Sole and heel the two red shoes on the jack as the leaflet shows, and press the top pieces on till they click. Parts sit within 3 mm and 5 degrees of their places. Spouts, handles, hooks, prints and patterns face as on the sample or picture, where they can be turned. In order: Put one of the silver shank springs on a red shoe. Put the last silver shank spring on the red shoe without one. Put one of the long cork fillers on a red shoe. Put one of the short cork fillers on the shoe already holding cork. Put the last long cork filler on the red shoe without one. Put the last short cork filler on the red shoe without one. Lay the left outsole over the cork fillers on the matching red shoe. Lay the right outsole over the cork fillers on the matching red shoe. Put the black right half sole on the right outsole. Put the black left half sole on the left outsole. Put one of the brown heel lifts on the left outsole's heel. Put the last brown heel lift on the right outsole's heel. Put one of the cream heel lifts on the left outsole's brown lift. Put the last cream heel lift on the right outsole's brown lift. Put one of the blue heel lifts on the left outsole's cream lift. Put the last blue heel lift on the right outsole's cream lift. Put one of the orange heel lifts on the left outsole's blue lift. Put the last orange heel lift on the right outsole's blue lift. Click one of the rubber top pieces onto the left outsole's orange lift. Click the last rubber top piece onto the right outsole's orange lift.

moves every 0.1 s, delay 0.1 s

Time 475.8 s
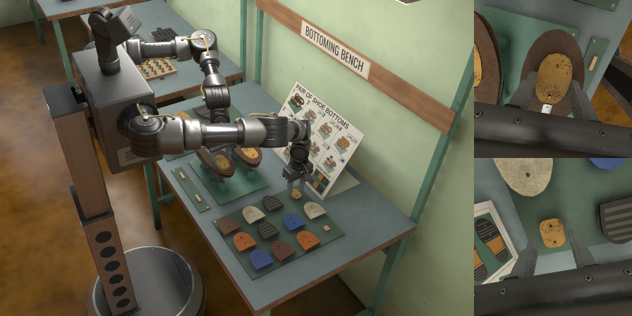C540 R554813572500600500413500450046e523709532 L481785582500600500413500451049e466692636

hold
R500506500 L499501500500500500509
R500512500
R499514500
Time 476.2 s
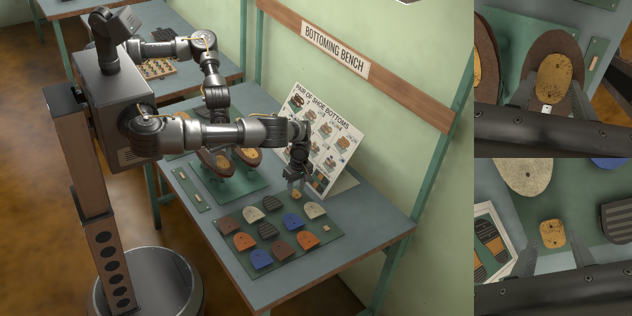C540 R554816572500600500413500450046e523710532 L481785582500600500413500451053e466692636

R500511500
R500506500
hold
hold
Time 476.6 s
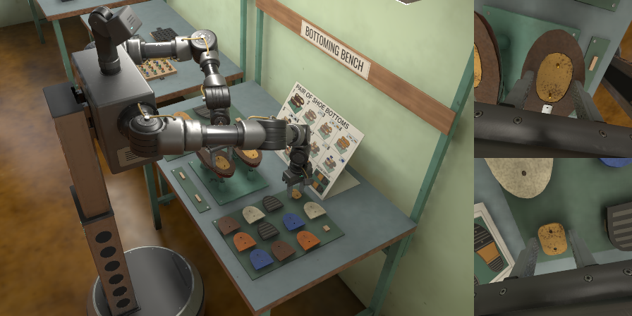C540 R554819572500600500413500450046e522713533 L481785582500600500413500451058e466692636

hold
hold
L500500500
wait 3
R500500500500500500490 L500500500500500500540
L500500500500500500540
L499500500500500500540
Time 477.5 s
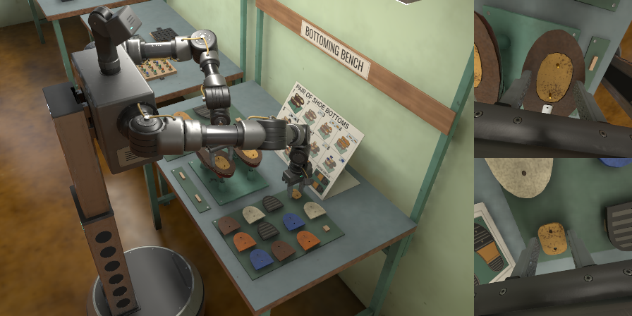C540 R554819572500600500413500450037e522713533 L481785582500600500413500451078e466692636

R499500500500500500497 L499500500500500500527
hold
hold
R498495502500500500509 L499497503
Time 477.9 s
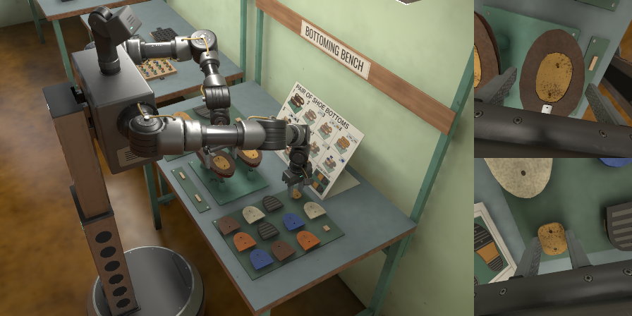C540 R554819572500600500413500450037e522713533 L481785582500600500413500451105e466692636

R494485505 L495491511
R489472510 L490487524
R483460514 L484489539
R478452518 L480493550
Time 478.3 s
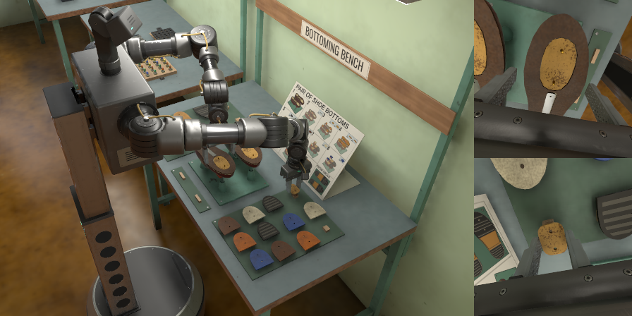C540 R550809575500600500413500450037e524706531 L478782591500600500413500451105e464688645

R474450521 L477499555
R471453521e499465504 L477502555
R467456521e498468505 L478505554
R463460522e497473507 L478506554
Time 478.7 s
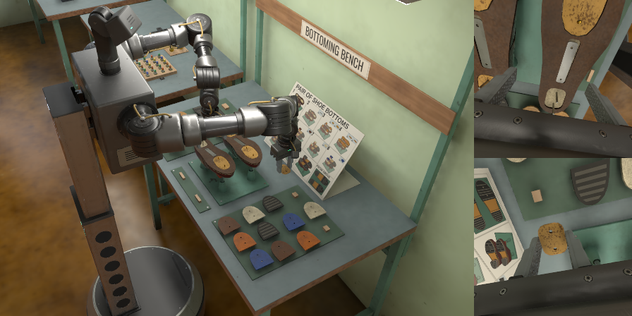C540 R539790584501600500413501450037e524692532 L469782613501600500413500451105e458688667

R459464523e495478513 L478507554
R456469524e494480516 L478508554
R453474524 L478510555
R449480525e491485524 L478511554
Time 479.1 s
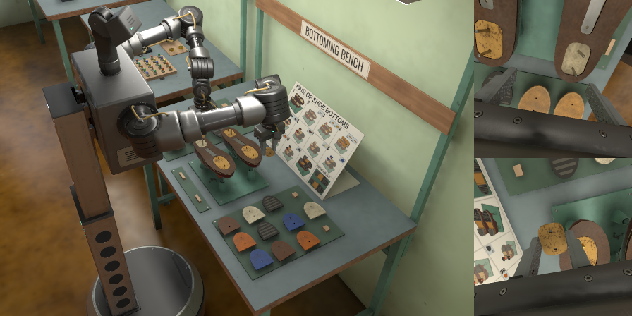C540 R522777593501600500413500450037e521684537 L460785635500600500413500451105e446690687

R448487524e488482529 L479514553
R446493523e486487533 L480518552
R446498522e487496532 L480524549500499500500
R445501522e486503534 L481529545
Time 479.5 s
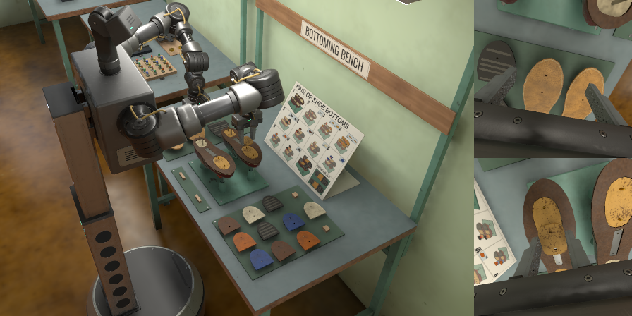C540 R500773603501600500413500450037e516679550 L451793656500600500413500451105e429695704

R446504521e484504535 L485532539
R446506521 L489532530
R445508521 L492528519
R447509520 L496520509
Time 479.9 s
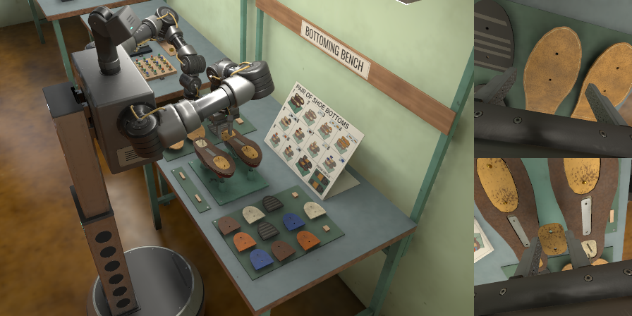C540 R478775611500600499413500450037e508682565 L446805668500600500413500450105e418704712

R451511519 L499510503
R458513516 L500503500
R470514511
R482512506
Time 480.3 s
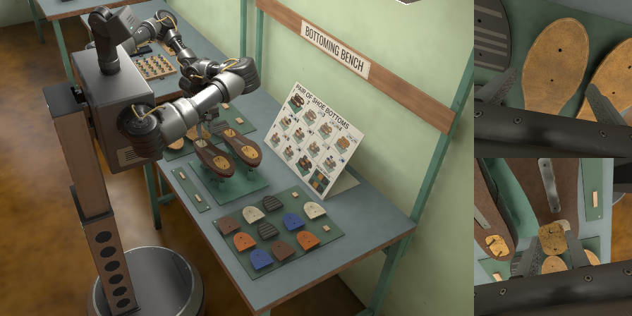C540 R461780618500600499413500450037e499687578 L446808669500600500413500450105e417706712

R493507503
hold
hold
hold
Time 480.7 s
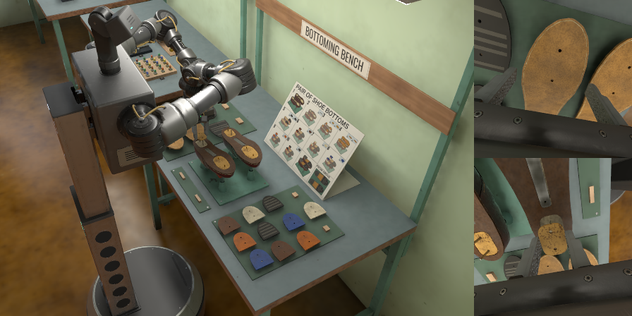C540 R459782619500600500413500450037e498689579 L446808669500600500413500450105e417706712

hold
R500501499
R500502499
R500503499
R500504499
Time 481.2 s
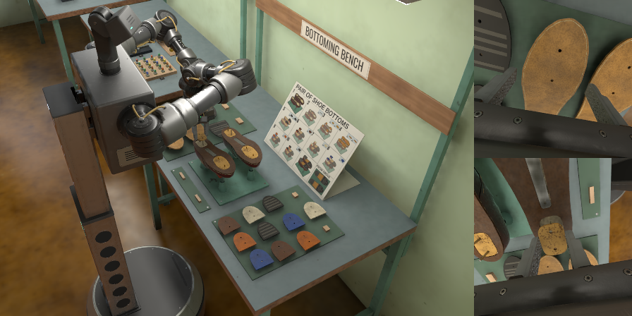C540 R459783618500600500413500450037e498689579 L446808669500600500413500450105e417706712

R500505500
R500506500
R500506500
R500505500
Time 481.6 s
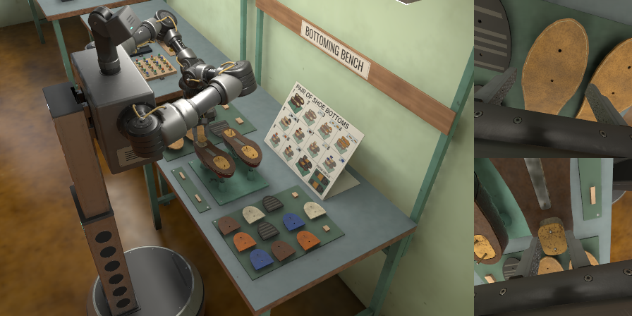C540 R459785618500600500413500450037e498691580 L446808669500600500413500450105e417706712

R500505500
R500505499
R500506499
R500506500
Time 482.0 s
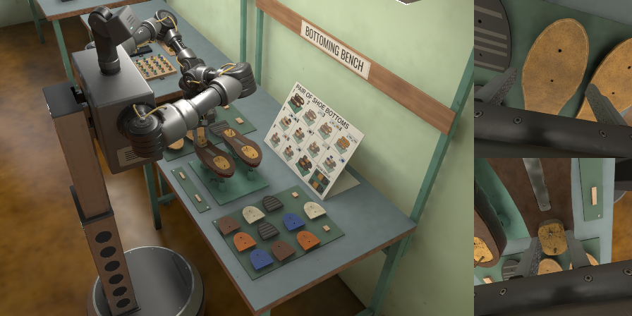C540 R459787618500600500413500450037e498693580 L446808669500600500413500450105e417705712

R500505500
R500505500
R500505500
R500505500e499502501
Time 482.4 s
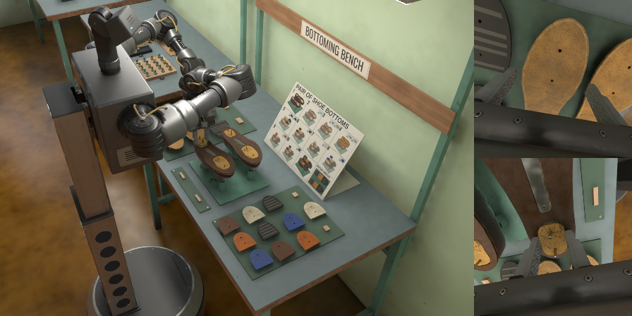C540 R459790618500600500413500450037e498694580 L446808669500600500413500450105e417706712

R500504499e499499501
hold
hold
hold
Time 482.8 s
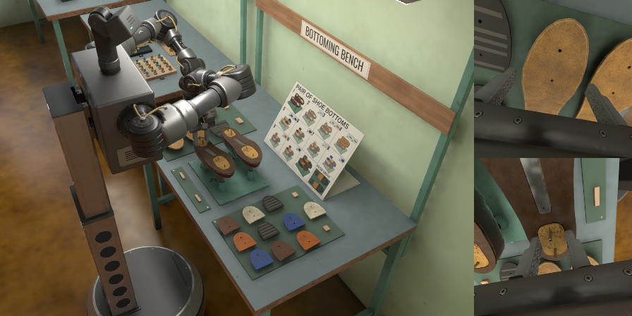C540 R459791618500600500413500450037e498694580 L446808669500600500413500450105e417705712

R500500500500500500510 L500507500
R500500500500500500509 L500513500
L500515500
L500512500
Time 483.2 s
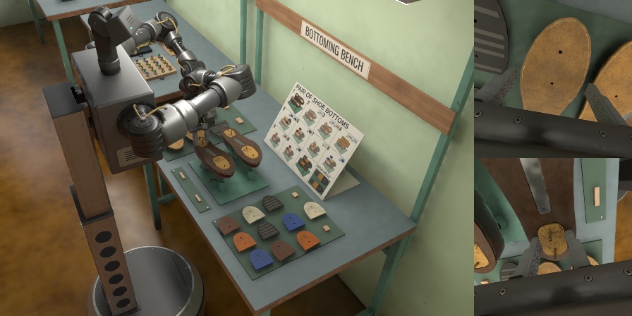C540 R459791618500600500413500450037e498694580 L446812669500600500413500450105e417708711

L500507500
hold
hold
hold
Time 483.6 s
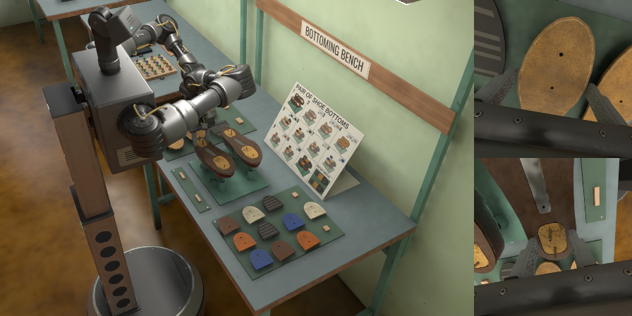C540 R459791618500600500413500450046e498694580 L446813669500600500413500450105e417710711

hold
hold
R500500499500500500533 L500500499500500500491
hold
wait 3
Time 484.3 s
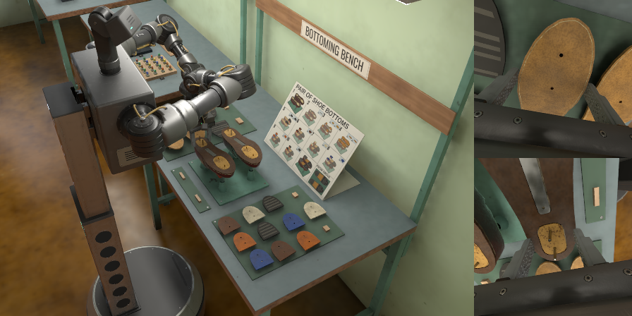C540 R459791618500600500413500450075e498694580 L446814669500600500413500450099e417710711

hold
R502496496 L501493499500500500495
R507487489 L503482497e505486498
R515482477 L507470492e510477496
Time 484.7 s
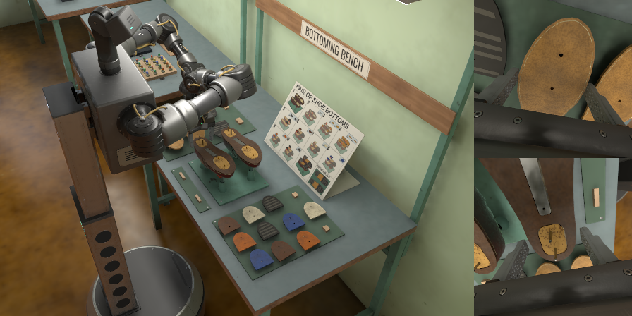C540 R460789617500600500413500450079e499692578 L446811669500600500413500450099e418708711

R523482464500499500500 L513460485e516469493
R530486454 L518454479
R533488451500499500500 L522453475
R533492450500499500500 L524458472
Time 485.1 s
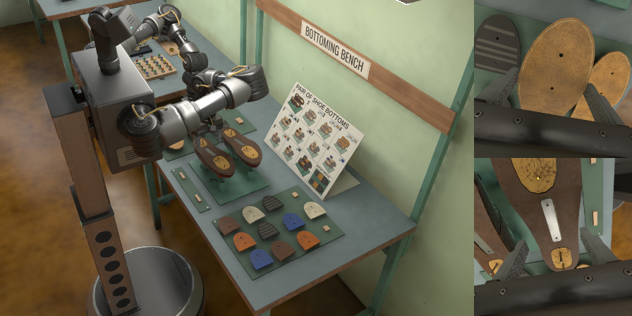C540 R471782600500600500414500449079e511687563 L453793661500600500413500450099e425695707

R532494451500498500500 L527463470
R532497450e523493444 L530469467
R532498450499499500500 L533474463
R533500450499499500500 L535479460
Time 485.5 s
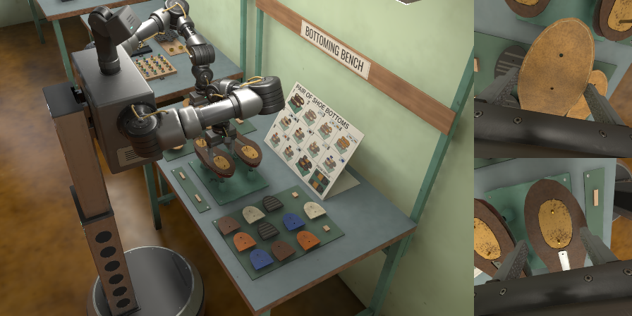C540 R484781580500600500415500448079e521684540 L465780648500600500413500450099e438685696

R533502450500498500500 L536484459
R532505451 L537487459
R532507451500499500500 L537490459e529492456
R532509451499499500500 L537492458
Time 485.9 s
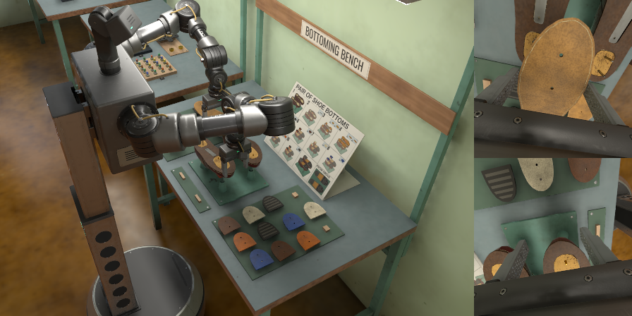C540 R498782561500600501416500446079e525686514 L480775632500600500413500450099e450682680

R532511451499499500500e496506438 L537494458e525491450
R531514452500498500500e492508441 L537496458e522490447
R531516452e489510443 L537498458e520495445
R531518452 L535500460e517502448
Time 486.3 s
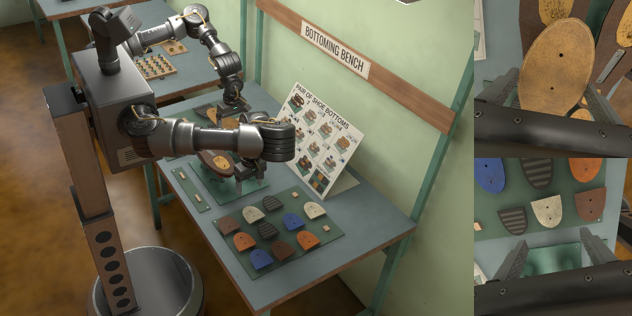C540 R511788541499600500417500444079e522690489 L495773615500600500413500450099e460679659

R531519453499499500500 L533503464
R530521454499498499500 L527507471
R529522455 L518510480
R529523456500499499500e483519465 L510509489e504513486
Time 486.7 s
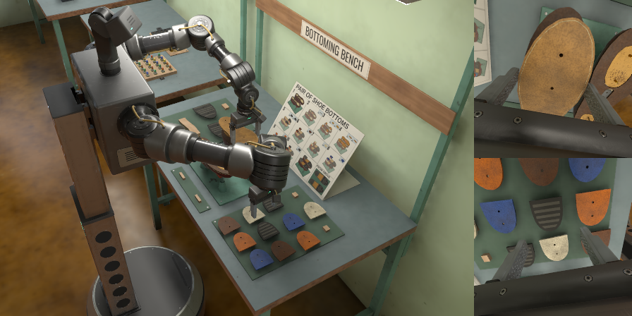C540 R523796522500600500418500443079e516695471 L506776603500600500413500450099e464683642

R529524456500499500500
R528525458500499500500
R525525462 L500500501
R520525469500499499500
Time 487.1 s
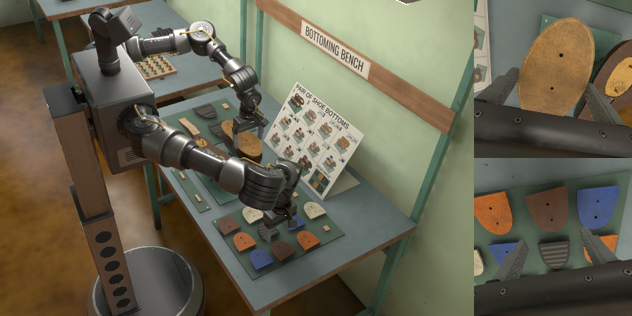C540 R534806505499600500419499442079e511702462 L507777602500600500413500450099e465685641

R514522479
R508515489
hold
R500501500
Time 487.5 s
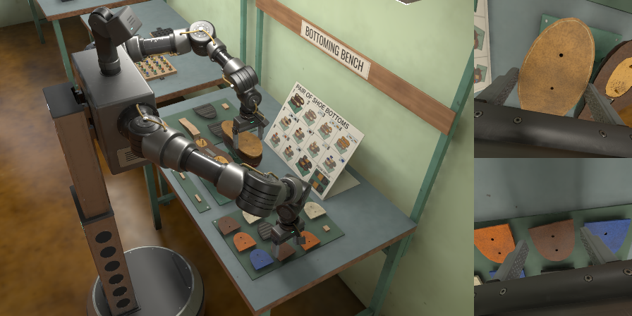C540 R538813499500600500419500441079e510705461 L507777602500600500413500450099e465685641

hold
hold
hold
L500501500
L500502500
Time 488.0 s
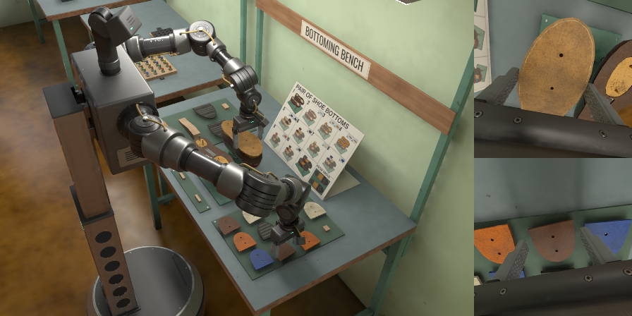C540 R538813499500600500419500441079e510705461 L507777602500600500413500450099e465685641

L499503500
L499504500
L499505500
L500506500
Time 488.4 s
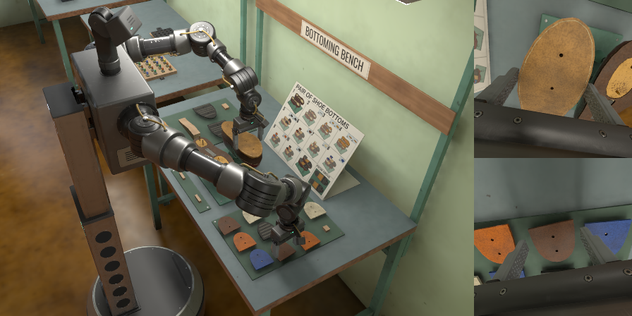C540 R538813499500600500419500441079e510705461 L507778602500600500413500450099e465686641

L500506500
L500506501
L499505501
L499505500
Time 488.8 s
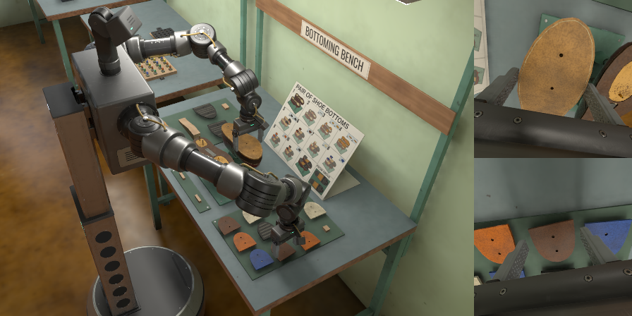C540 R538813499500600500419500441079e510705461 L507781602500600500413500450099e465688640

L500505500
L500505500
L500505500
L500505500
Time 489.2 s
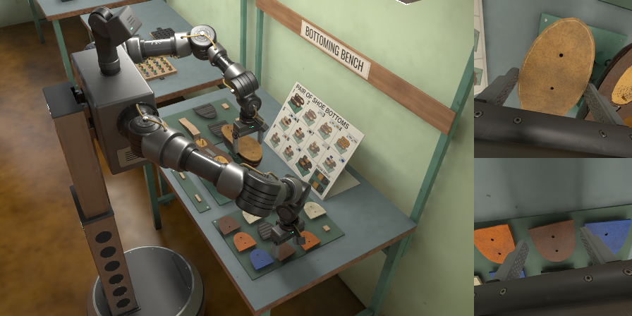C540 R538813499500600500419500441079e510705461 L507783602500600500413500450099e465689640

L500506500
L499505500
L499503500
hold
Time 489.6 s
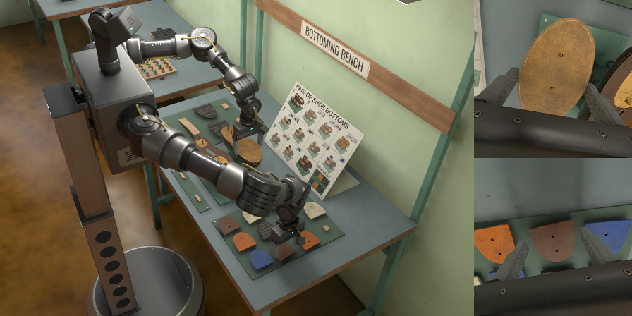C540 R538813499500600500419500441079e510705461 L507785602500600500413500450099e465691640

hold
L500501500500500500511
hold
hold
hold
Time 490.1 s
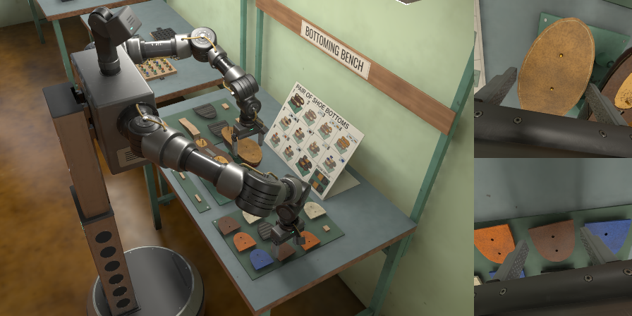C540 R538813499500600500419500441079e510705461 L507786601500600500413500450110e465691640

L497494503
L491485508
L482479516
L470480526
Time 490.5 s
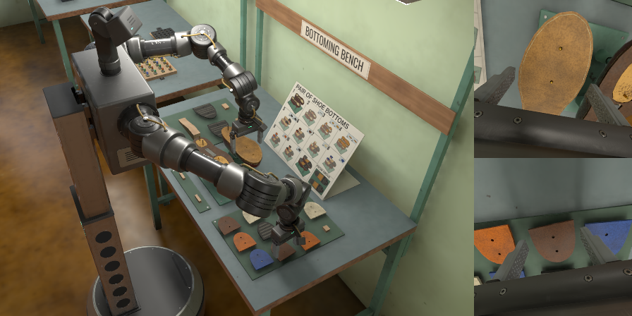C540 R538813499500600500419500441079e510705461 L504781604500600500413500450110e464687645

L461484535
L457488538
L456493538
L454497537
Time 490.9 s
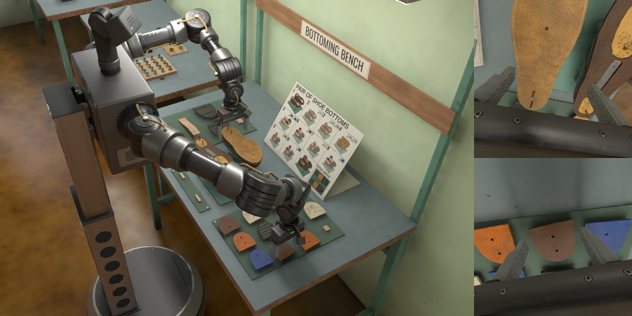C540 R538813500500600500419500441079e510705461 L487776619501600500413501450110e457682666

L453502535
L452506533
L451512531
L451516530e478508533
